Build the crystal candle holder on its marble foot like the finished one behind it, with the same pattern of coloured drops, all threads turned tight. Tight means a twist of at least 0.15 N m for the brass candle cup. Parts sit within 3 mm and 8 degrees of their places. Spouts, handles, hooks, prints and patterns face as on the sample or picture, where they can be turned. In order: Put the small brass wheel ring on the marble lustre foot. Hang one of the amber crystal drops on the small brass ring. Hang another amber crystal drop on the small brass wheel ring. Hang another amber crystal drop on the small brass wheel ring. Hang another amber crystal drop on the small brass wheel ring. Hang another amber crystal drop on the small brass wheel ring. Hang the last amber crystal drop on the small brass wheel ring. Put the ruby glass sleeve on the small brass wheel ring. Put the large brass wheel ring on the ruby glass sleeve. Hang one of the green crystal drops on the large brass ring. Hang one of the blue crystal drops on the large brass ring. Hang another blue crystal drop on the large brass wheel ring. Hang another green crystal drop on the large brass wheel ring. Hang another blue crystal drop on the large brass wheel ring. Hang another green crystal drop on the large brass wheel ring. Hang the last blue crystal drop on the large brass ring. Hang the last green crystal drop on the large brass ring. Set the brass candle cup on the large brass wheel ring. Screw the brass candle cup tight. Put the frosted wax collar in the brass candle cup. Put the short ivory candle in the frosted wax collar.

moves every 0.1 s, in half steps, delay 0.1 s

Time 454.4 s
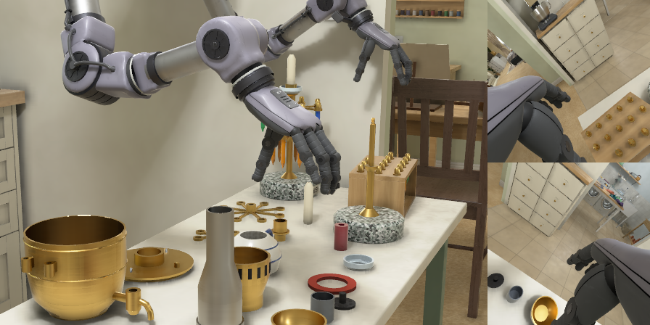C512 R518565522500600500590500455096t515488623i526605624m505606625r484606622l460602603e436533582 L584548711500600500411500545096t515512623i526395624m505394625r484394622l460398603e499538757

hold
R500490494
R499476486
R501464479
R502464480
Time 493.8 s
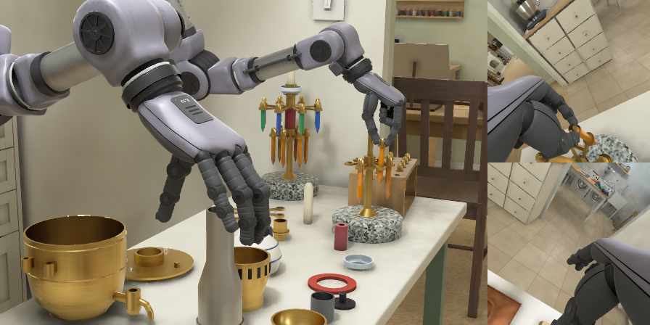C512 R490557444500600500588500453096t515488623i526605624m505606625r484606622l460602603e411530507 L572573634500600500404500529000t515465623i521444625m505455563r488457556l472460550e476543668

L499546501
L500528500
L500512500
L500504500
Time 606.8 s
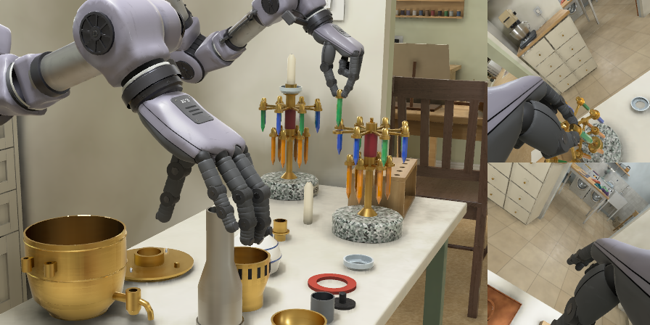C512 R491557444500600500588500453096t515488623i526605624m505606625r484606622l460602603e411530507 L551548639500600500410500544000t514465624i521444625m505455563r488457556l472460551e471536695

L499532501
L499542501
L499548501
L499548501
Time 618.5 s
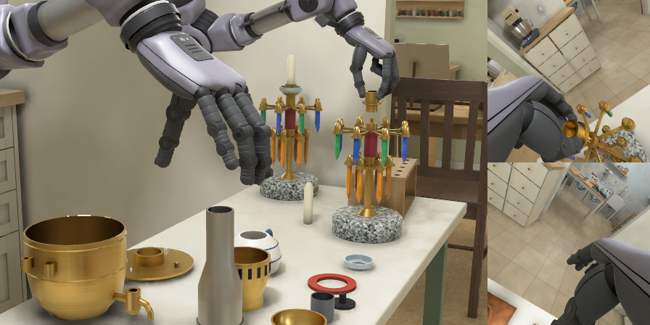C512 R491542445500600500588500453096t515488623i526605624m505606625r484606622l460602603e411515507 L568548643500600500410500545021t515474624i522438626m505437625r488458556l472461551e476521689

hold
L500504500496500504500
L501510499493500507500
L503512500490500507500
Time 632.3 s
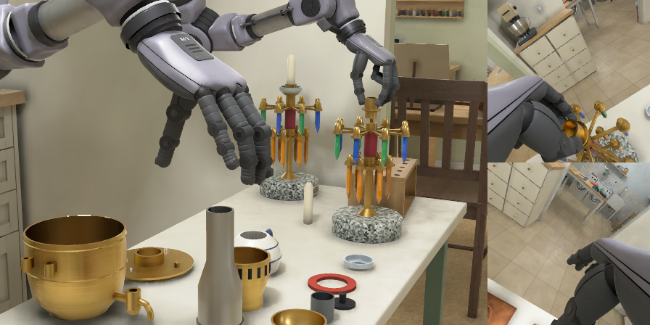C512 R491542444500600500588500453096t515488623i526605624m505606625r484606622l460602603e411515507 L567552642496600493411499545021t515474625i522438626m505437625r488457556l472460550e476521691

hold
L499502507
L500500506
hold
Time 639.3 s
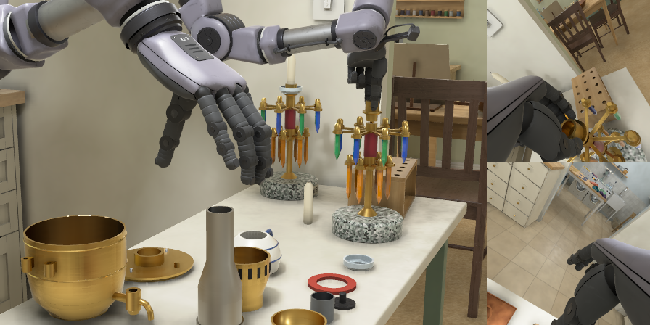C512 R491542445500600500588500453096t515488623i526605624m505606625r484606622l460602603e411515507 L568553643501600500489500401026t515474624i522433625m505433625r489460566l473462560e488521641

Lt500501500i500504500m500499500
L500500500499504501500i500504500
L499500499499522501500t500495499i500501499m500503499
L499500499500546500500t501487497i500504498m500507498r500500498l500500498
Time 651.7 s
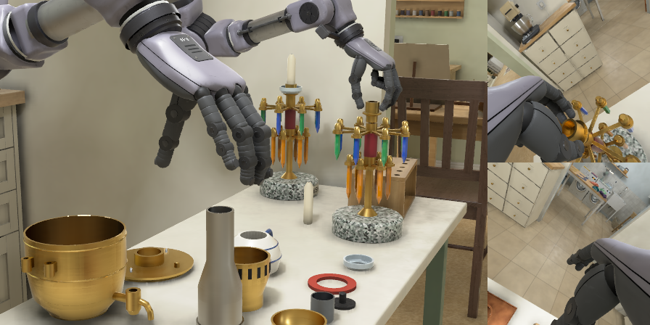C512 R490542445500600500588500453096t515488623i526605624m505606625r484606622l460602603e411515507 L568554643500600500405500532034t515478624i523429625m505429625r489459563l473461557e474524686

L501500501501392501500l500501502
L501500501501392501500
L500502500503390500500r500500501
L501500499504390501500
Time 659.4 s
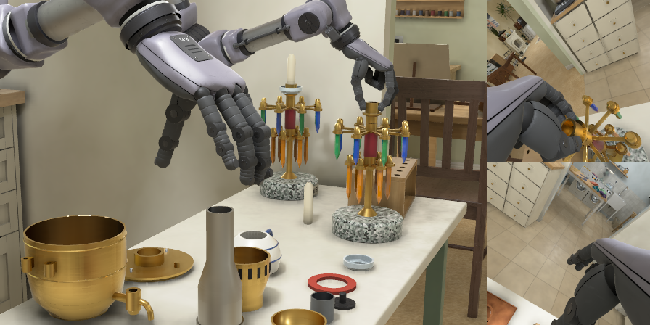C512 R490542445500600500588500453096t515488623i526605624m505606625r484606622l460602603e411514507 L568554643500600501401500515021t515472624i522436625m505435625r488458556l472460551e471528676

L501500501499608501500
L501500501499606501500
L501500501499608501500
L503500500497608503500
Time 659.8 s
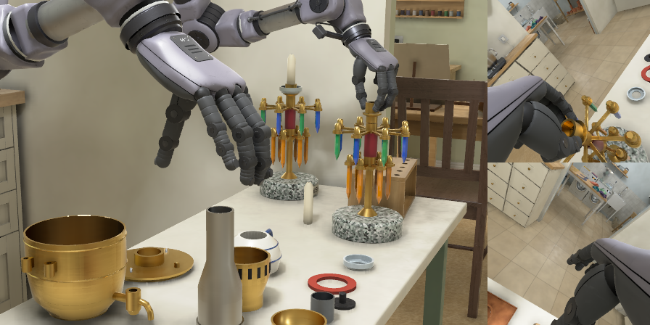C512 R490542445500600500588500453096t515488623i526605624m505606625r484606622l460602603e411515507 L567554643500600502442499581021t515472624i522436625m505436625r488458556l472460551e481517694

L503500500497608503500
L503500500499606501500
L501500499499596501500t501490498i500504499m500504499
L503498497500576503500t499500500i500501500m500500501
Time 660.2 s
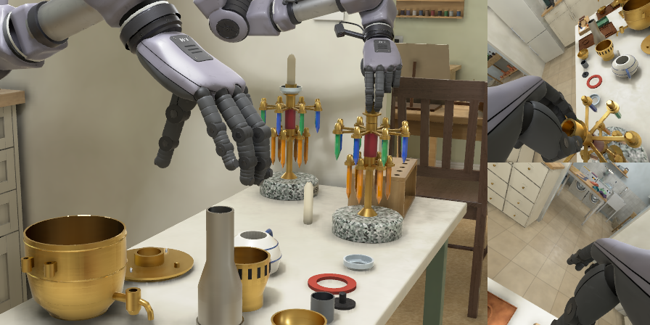C512 R490542445500600500588500453096t515488623i526605624m505606625r484606622l460602603e411515507 L567555643501600500516500599021t516472624i522436625m505436624r488458556l472460551e496511685

Lt499501500i500499500m500499500
L501500499501490501500
L500502500501444501500t499500500i500499500m500498500
L499502501501412501500i500499500m500498500
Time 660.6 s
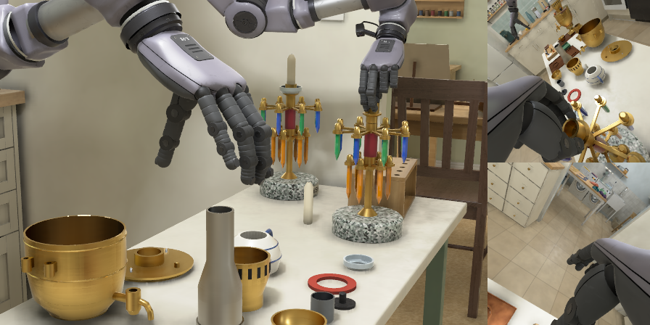C512 R491542444500600500588500453096t515488623i526605624m505606625r484606622l460602603e411515507 L568554643501600500543500590025t516475625i522435625m505435625r488458556l472460551e502509677

L497502500501398501500t500503500i500496500m500495500
L497500500499392501500t500503499m500496500
L500500497497392500500r500500501l500500501
L501500499499390499500t500501500i500498500m500498500r500501505l500501504
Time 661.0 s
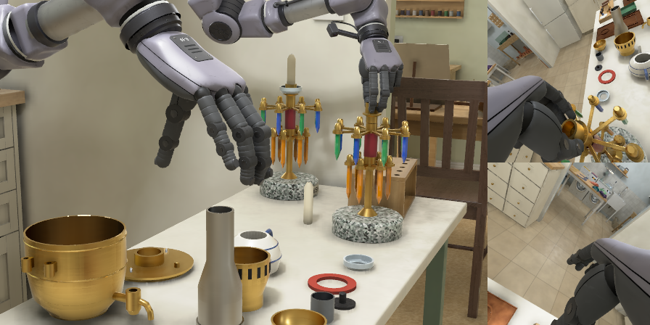C512 R490542445500600500588500453096t515488623i526605624m505606625r484606622l460602603e411515507 L567554643500600501476499597031t515477624i522432625m505431625r488458556l472460551e488513692

L501502499500388497500r500502506l501502505
L501502501501390499500t500499500i500498500r500502507l501502506
L501500501500392500500t500499500r500501505
L501500501500390500500r500500504l500500503
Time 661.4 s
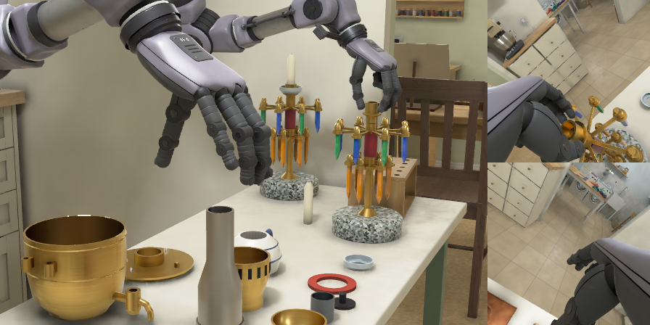C512 R490542445500600500588500453096t515488623i526605624m505606625r484606622l460602603e411515507 L568554642500600500414500551034t515478624i523430625m505429625r489460562l473462556e475522688

L501502501503390500500
L500502500503390500500
L501500499503390500500
L501500499504390501500
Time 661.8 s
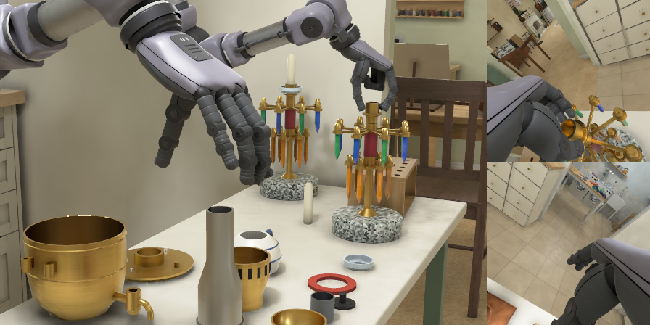C512 R490542444500600500588500453096t515488623i526605624m505606625r484606622l460602603e411515507 L568554643500600499404500474034t515478624i523429625m505429625r489460566l473462559e470530664

L501500499503390503500
L500500500501390501500
L500498503503400500500t500497500i500503500m500502500
L500498500504424501500t500495500i500504500m500504500
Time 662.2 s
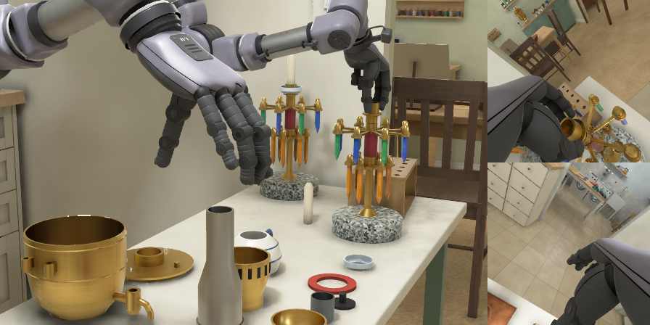C512 R491542444500600500588500453096t515488623i526605624m505606625r484606622l460602603e411515507 L568555643501600498459499409034t515478624i523429625m505429625r489460566l473462559e483524643

L499498499503452503500
L499498499501478501500t500496500i500504500m500504500
Lt500496500i500504500m500499500
Li500499500
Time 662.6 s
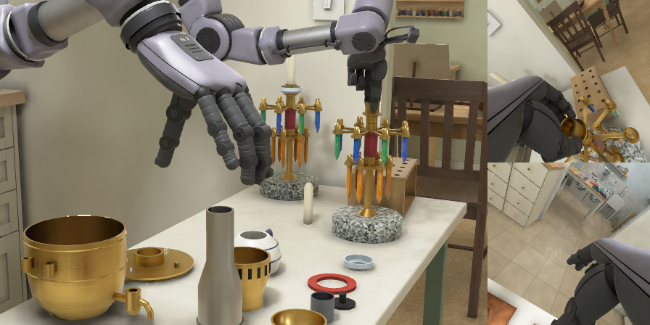C512 R491542445500600500588500453096t515488623i526605624m505606625r484606622l460602603e411515507 L568554643500600500488500401025t515473624i522432625m505432625r489460566l473462559e488521640

Lt500497499i500501499m500502499
L500500500499512501500t501490497i500505498m500506498r500500497l500500498
L500500500499532501500i499507499
L500500500500560500500t501490497m500506499r500500497l500500497
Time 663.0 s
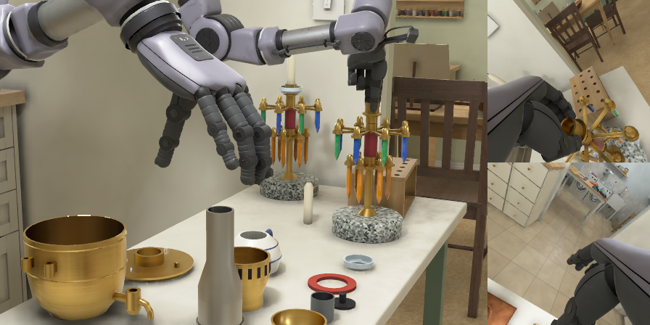C512 R491542444500600500588500453096t515488623i526605624m505606625r484606622l460602603e411515507 L568554643500600499482499402023t516470624i522433625m505433625r489460564l473462558e487521640

L500502500500586500500t500489497i499507499r500500497
L499502501500602500500t500488497m500507498l500500498
L499500501500608500500t501486496i499507498m500507498r500500497l500500498
L500500500499606499500t501483495i499508498m500508497r500500497l500500498
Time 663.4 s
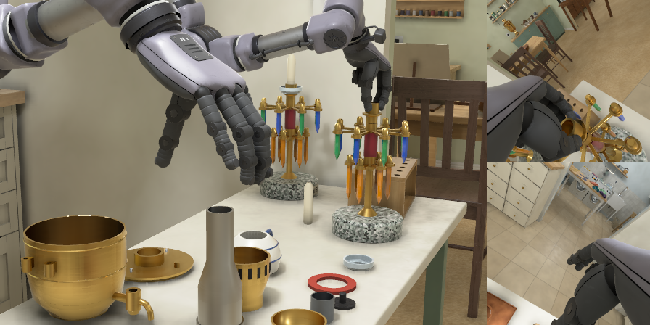C512 R490542444500600500588500453096t515488623i526605624m505606625r484606622l460602603e411514507 L568554642499600500427499432021t515471624i522435625m505434625r489460561l473462556e477527649

L500500500499608499500t501481494m500508497l500499498
L500500500499608499500r500499497l500499498
L501500501499608499500l500499498
L501500501497608500500l500499498
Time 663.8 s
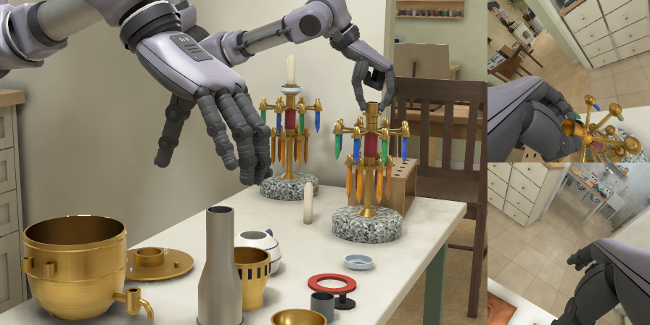C512 R490542445500600500588500453096t515488623i526605624m505606625r484606622l460602603e411514507 L567555642500600501400500505021t515471624i522436625m505434625r488459557l473461553e470529669

L501500501499608501500t502481494r500499499
L501500501499608501500
L503500500497606500500
L504500501497608500500
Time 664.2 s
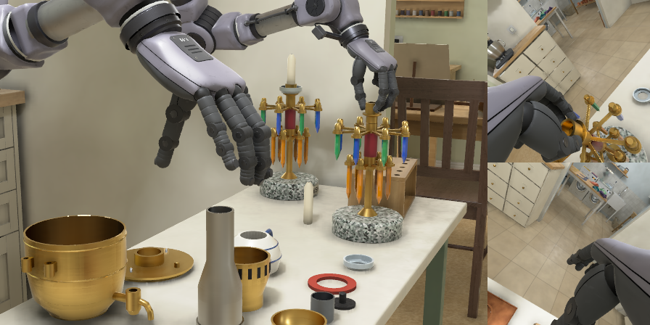C512 R490542445500600500588500453096t515488623i526605624m505606625r484606622l460602603e411515507 L567555643500600502442499581021t516471624i522436625m505435624r488458556l472461551e481517694

L504500501499606501500
L503500500497608503500
L504500498497610503500
L504500498499600501500t499490497i500503499m500503499
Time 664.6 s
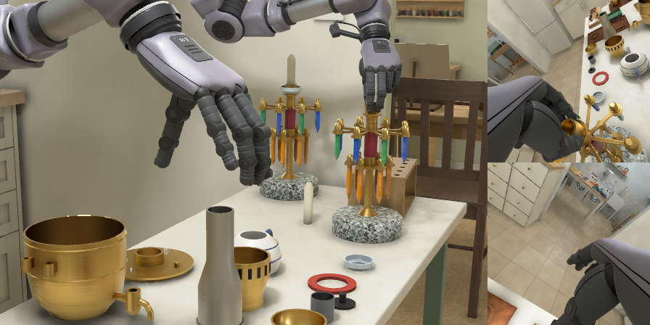C512 R490542445500600500588500453096t515488623i526605624m505606625r484606622l460602603e411515507 L567555643501600501505499600021t517471624i522436625m505435624r488458556l472461551e492512690

L503500497499578501500t499500500i500501500m500501500
L501500496t499501500i500501500m500499500
L501500496500488503500t499501500i500500499
L500500497501444501500i500499500m500498500
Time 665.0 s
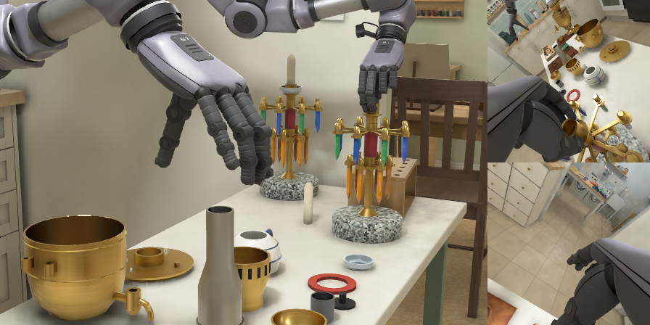C512 R491542445500600500588500453096t515488623i526605624m505606625r484606622l460602603e411515507 L568555643501600499547500588025t517474625i522435625m505435624r488458556l472461551e503509676

L500500500501414501500t500499500m500498500
L499502499500398500500t500502499i500496500m500496500
L499500499499390501500m500498500
L499500499497390500500t501503500
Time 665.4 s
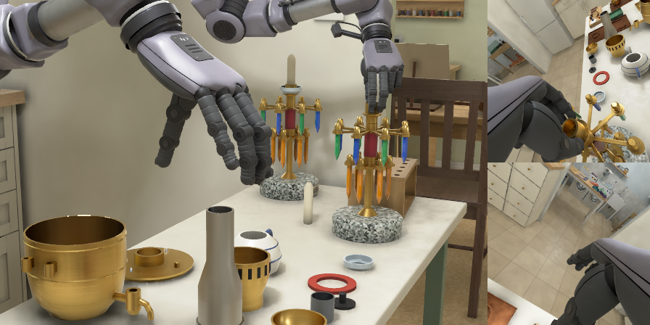C512 R491542445500600500588500453096t515488623i526605624m505606625r484606622l460602603e411515507 L568555643500600501485499599029t516476624i522432625m505431624r488458556l472461551e492512689

L501500499499390499500t500501500i500498500m500499500r500501502l500500501
L499500499499390499500r500501505l500501504
L500500500499392499500t499500500m500498500r500501505l500501505
L501502501501388499500m500498501r500501506l500501505
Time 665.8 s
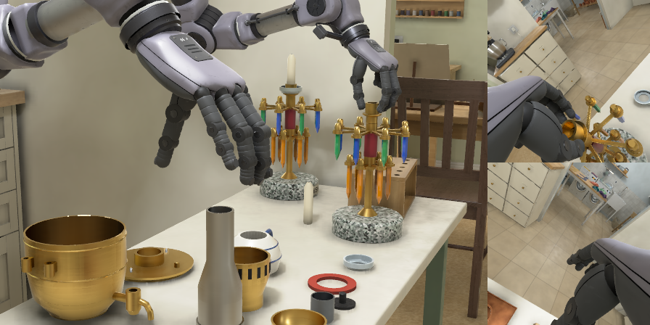C512 R491542445500600500588500453096t515488623i526605624m505606625r484606622l460602603e411515507 L568554643500600500420500559033t516478624i523430625m505430624r488459559l473461554e478519692

L501502499503388500500r500501505l500501504
L501500499501390501500i500499501l500501503
L501500501503392500500r500500502
L501500501503392500500r500500501
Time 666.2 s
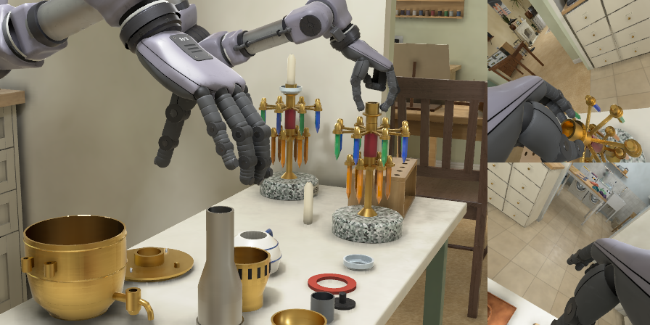C512 R491542445500600500588500453096t515488623i526605624m505606625r484606622l460602603e411515507 L568555643500600499404499473034t516478624i523429626m505428625r489460565l473463559e471530664

L500500497503390500500r500500501
L501500499501388501500t499500500
L501500499501390501500
L501498501503402500500t500497500i499505499m500504500
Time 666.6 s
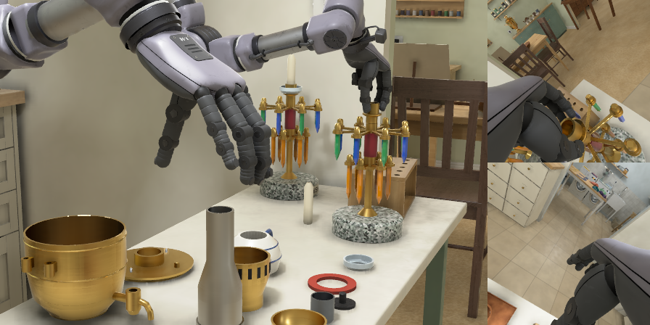C512 R490542444500600500588500453096t515488623i526605624m505606625r484606622l460602603e411515507 L568555643500600498443499418034t515478624i523428626m505428625r489460566l473463559e477528649

L500498500504424501500t500496500i499507499m500505500
L497500500503452503500t500496500m500505500
L499500499501478501500t500496500i500504500m500505500
Lt500497500i500499500m500500499
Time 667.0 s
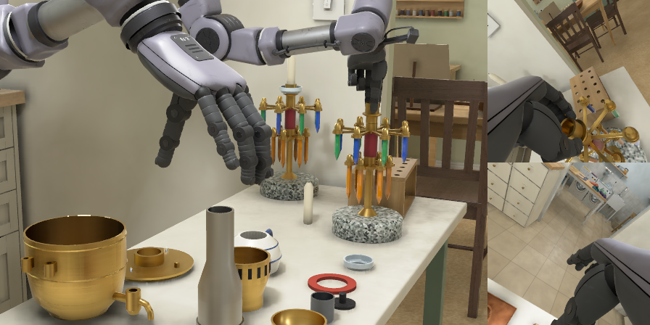C512 R491542445500600500588500453096t515488623i526605624m505606625r484606622l460602603e411515507 L568555643500600500488500401026t515474624i522434625m505432626r489460566l473463559e487521640

L499500499t500497500
Lt500496500
L500500500499512501500t500496500
L500500500499532501500t500498500i500502500m500502500
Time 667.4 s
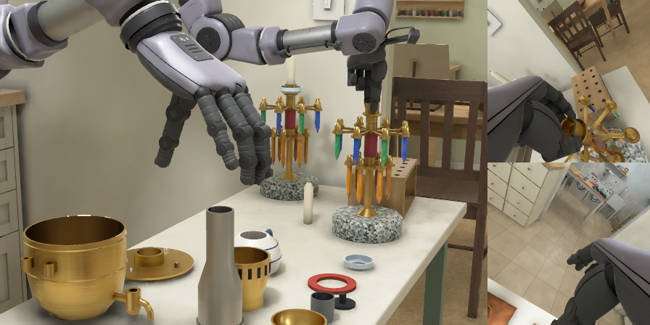C512 R491542444500600500588500453096t515488623i526605624m505606625r484606622l460602603e411515507 L568555643500600500485500401024t515471624i522432625m505431625r489460566l473463559e487521640

L500500500500560500500t501491497i499506498m500506498r500500498l500500498
L500502500500586500500t501484494i499510497m500509497r500500497
L499502501500602500500t501482494i499510497m500509497l500500497
L499500501500610500500r500500497
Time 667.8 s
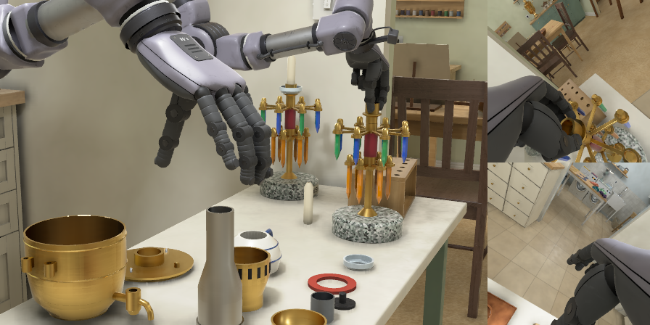C512 R491542444500600500588500453096t515488623i526605624m505606625r484606622l460602603e411515507 L568555642499600500442499419021t516470624i522434625m505433624r489460564l473463557e480526645

L499500501499610499500r500500497l500500498
L500500503499606499500l500500498
L500500503499610499500i499507498r500500497l500500498
L501500501499610499500
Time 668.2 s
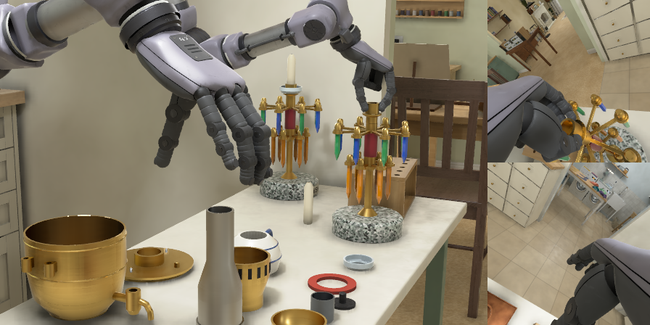C512 R490542444500600500588500453096t515488623i526605624m505606625r484606622l460602603e411514507 L568555642499600501401499484020t516470624i522436624m505434624r489460561l473463555e471530663

L501500501499610499500t500482494r500499497l500499498
L501498501499610499500
L503500503499610501500
L504500501499608501500i500506499r500499499l500499499
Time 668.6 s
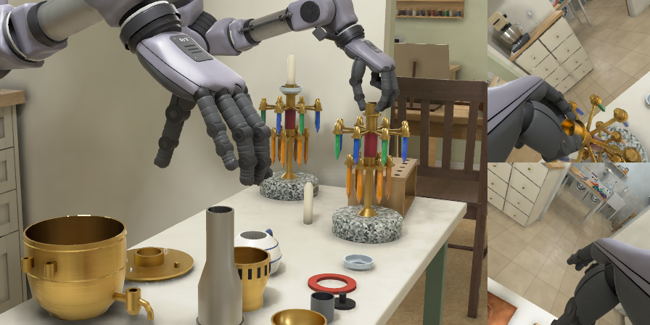C512 R490542445500600500588500453096t515488623i526605624m505606625r484606622l460602603e411514507 L567555643500600502421499561020t516471624i522436624m505434624r488459557l473462553e474523687

L504498501497606500500
L504500501496606502500
L506500500499608501500m500506498r500499499l500499499
L506498500499608501500
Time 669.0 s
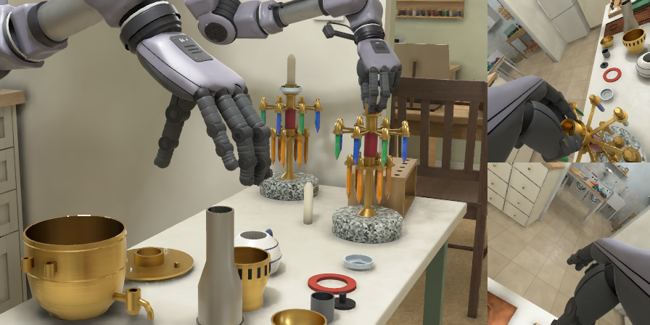C512 R490542445500600500588500453096t515488623i526605624m505606625r484606622l460602603e411515507 L567555643500600501486499599021t516471624i522436625m505435624r488458557l472461552e488513692

L504498498499598501500t499490497i500503499m500503499
L504498496499576501500t499500500i500501500m500501500r500501501l500501501
Lt499501500i500500499m500499500
L503498494499490501500t499501500i500499500
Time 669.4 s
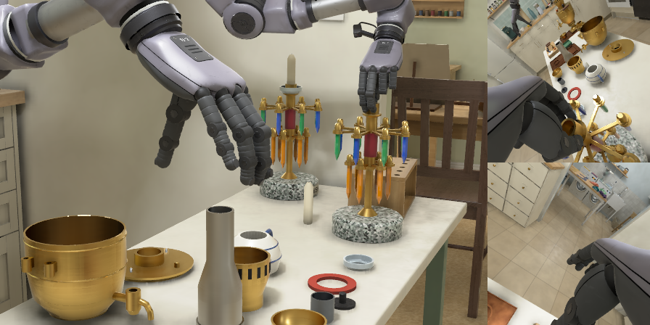C512 R491542445500600500588500453096t515488623i526605624m505606625r484606622l460602603e411515507 L567555643501600500547500588023t517473624i522435625m505435624r488458556l472461552e502509677

L501500499500446500500m500498500
L500502500501412501500t499499499i500499500m500498500
L499502499500396500500t500502500i500497500m500497500
L499500499499394499500i500497500m500498500
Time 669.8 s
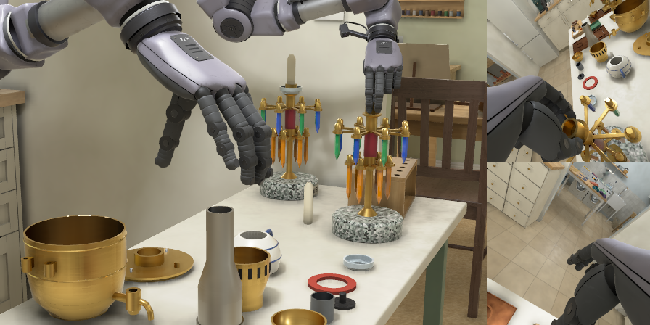C512 R491542445500600500588500453096t515488623i526605624m505606625r484606622l460602603e411515507 L568555643500600501504499600027t516475624i522434625m505432624r488458557l473461552e496511685

L499500499499392499500
L501500499499390499500t500501500r500500502l500500501
L501500499499388499500t499501500i500499500m500499500r500501504l500501503
L501500499499390499500i500498501m500498501r500501505l500501505
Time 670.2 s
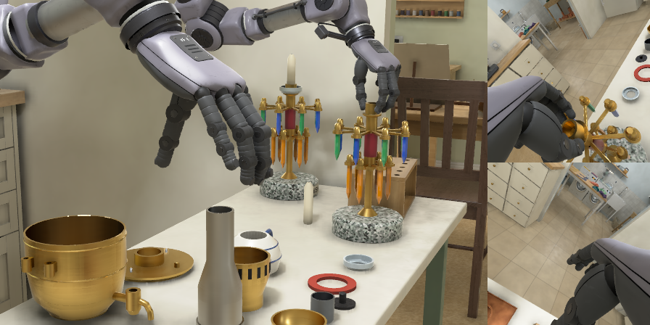C512 R491542445500600500588500453096t515488623i526605624m505606625r484606622l460602603e411514507 L568555643500600501432499573031t516477624i522431625m505431624r488459558l473461553e481517693

L500500500501392499500i500498500r500501505l500501505
L500500500501390499500i500499500r500501505l500500504
L501500499501388499500
L503500500503390500500r500500502
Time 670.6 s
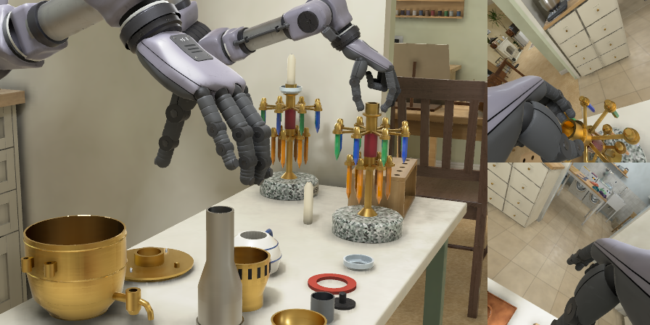C512 R490542444500600500588500453096t515488623i526605624m505606625r484606622l460602603e411515507 L568555643500600499400500503033t516477624i523429625m505429625r489460564l473462558e471528676

L503500500501390501500
L500500500501390501500
L500500500504392501500
L500500500504390501500
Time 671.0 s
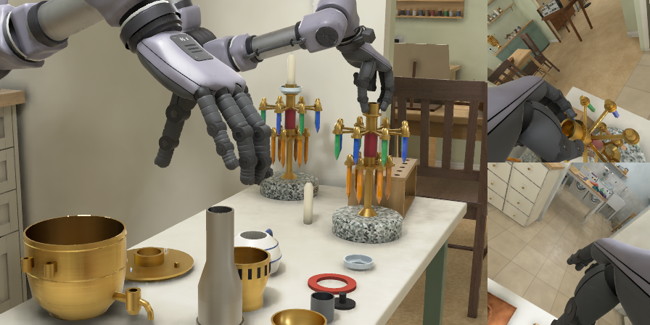C512 R490542445500600500588500453096t515488623i526605624m505606625r484606622l460602603e411515507 L568555643500600499435499424033t515477624i523429625m505429625r489460566l473462559e477528649

L500498500501402501500t500497500i500503500m500504500
L500498500501422501500t500495500i500504500m500505500
L500498500503452503500i500504500m500505500
L500500500501480501500t499496500i500504500m500505500
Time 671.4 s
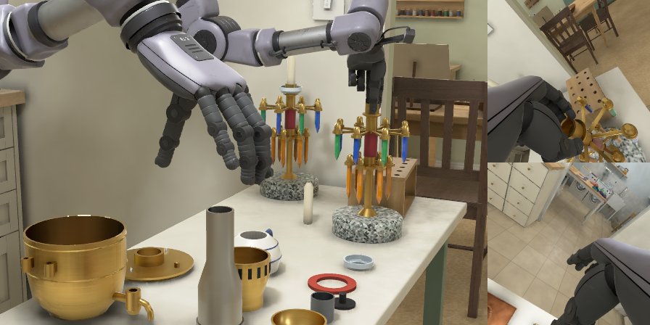C512 R491542445500600500588500453096t515488623i526605624m505606625r484606622l460602603e411515507 L568555643500600499484499401027t516474624i522432625m505432625r489460566l473462559e486522641

Lt499496500i500504500m500501500
Lt499500500i500499500m500501499
L499500499t501493498i500502499m500504498
L499500499500512500500t502487496i500506498m500508497r500500497l500500497
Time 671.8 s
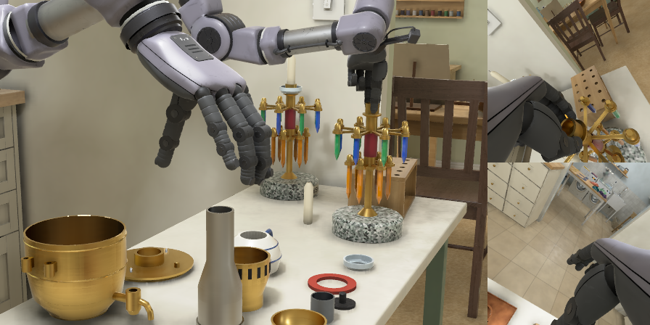C512 R491542445500600500588500453096t515488623i526605624m505606625r484606622l460602603e411515507 L568555643500600500488500401025t515473625i522433625m505433626r489460566l473462559e488521640

L499500499500532500500t502486496
L499500499500560500500t501488497i499507499r500500497
L500500500500586500500t500488497m500508498r500500497l500500498
L500500500500602500500l500500498
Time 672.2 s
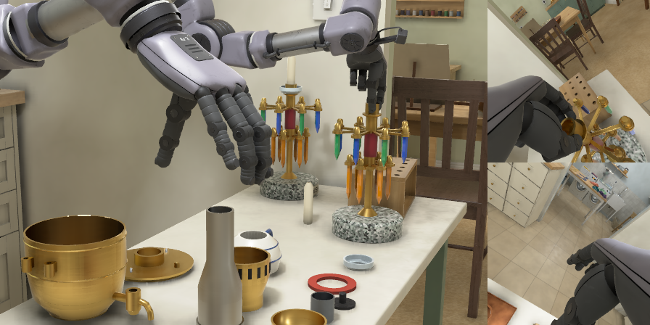C512 R491542445500600500588500453096t515488623i526605624m505606625r484606622l460602603e411515507 L568555643500600500457500409022t516471624i522434625m505434625r489460562l473462556e483524643

L500500500500606500500t500487496m500508497r500500497l500500498
L500500500500606500500t500484496i500507498m500509497r500499497l500499498
L500500500500608500500t500482494m500509496l500499498
L500500500499608499500t500481494i499508498r500499498l500499498
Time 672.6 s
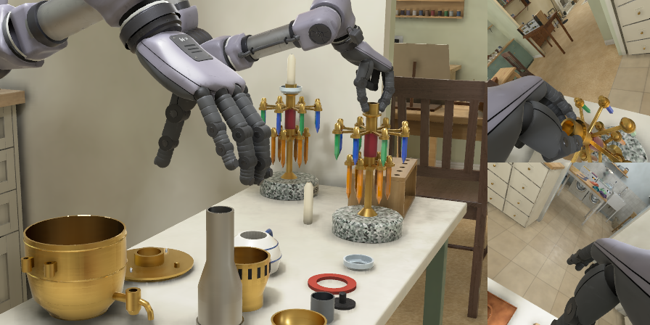C512 R490542445500600500588500453096t515488623i526605624m505606625r484606622l460602603e411514507 L568555643499600501406499465021t516471624i522435625m505435625r488459559l473461553e472530658

L500500500499610499500r500499498l500499498
L501500499499608501500
L501500499500486500500
Lt496482494r500499499l500499499
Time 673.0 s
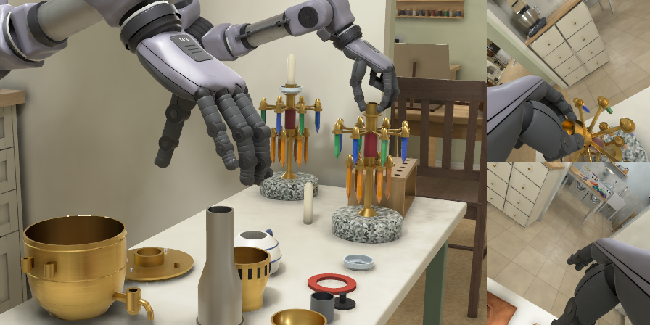C512 R490542445500600500588500453096t515488623i526605624m505606625r484606622l460602603e411515507 L568555643500600502406499535020t519471624i522437625m505436625r488458557l472460551e472526682

hold
Lt502482494i500504498m500512496
hold
hold
